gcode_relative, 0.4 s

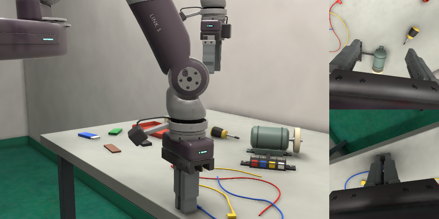R 498 -46 812, -1 0 -100, -71 70 1, 8. L 473 336 1025, 0 0 -100, 0 100 0, 94. Camera 637 -618 1089, -29 94 -18, 95 30 0

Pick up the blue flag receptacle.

T1 G91 G1 X-0.2 Y1.5 Z9.6 A1.6 B-0.5 C1.5 S0.5
T2 G91 G1 X6.1 Y-28.5 Z-8.3 A-2.9 B-0.2 C-0.5 S84.0
